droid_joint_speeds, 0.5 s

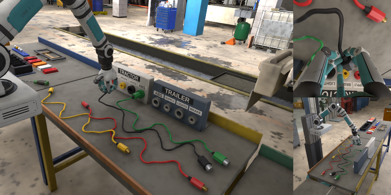R joints -11 44 100 6 25 -45, 634 127 946, 17 8 -98, 62 77 17, 37, tips 0 -13 142, 18 -5 144, 23 28 146, -24 20 144, -5 -3 138. Torso joints 809. Base. Camera -83 -756 1493, 68 57 -46, 67 -74 7

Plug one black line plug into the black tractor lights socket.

[0.04, 0.08, -0.09, -0.28, -0.13, 0.88, 0.86, 0.000, 0.000, 0.000, 0.000, 0.000, 0.000, 0.000, 0.000, 0.000, 0.000, 0.000, 0.000, 0.000, 0.000, 0.000, 0.000, 0.000, 0.000, 0.000]
